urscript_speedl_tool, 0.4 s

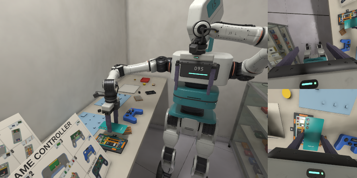R -129 529 714, 0 100 1, 32 -1 95, 75. L 263 263 623, 0 100 0, -91 0 42, 128. Base. Camera 611, 0 38 92, 100 1 0

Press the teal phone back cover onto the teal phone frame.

speedl(in_tool([-0.004, -0.008, 0.001, 0.00, 0.00, 0.00]), a=5) # right
rq_move(109) # right
speedl(in_tool([0.000, 0.000, 0.000, 0.00, 0.00, 0.00]), a=5) # left
rq_move(0) # left
set_base([0.000, 0.000, 0.000])
